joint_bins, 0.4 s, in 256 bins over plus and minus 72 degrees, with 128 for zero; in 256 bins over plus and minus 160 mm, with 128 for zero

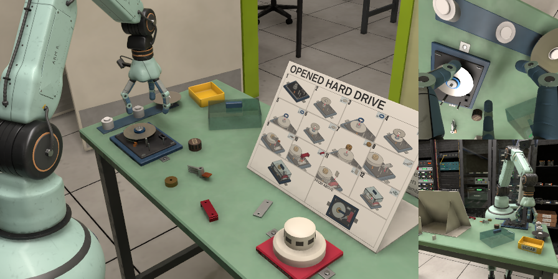R joints -10 21 101 -2 48 43, 460 86 74, -2 0 -100, 85 -52 -2, 102, tips 0 -59 146, 51 30 147, -51 30 147. Torso joints 227. Base. Camera -558 -813 748, 71 48 -51, 53 -85 -6

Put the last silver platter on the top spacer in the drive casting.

125 149 88 127 147 149 185 128 128 128 128 128 128 128 128 128 128 128 128 128
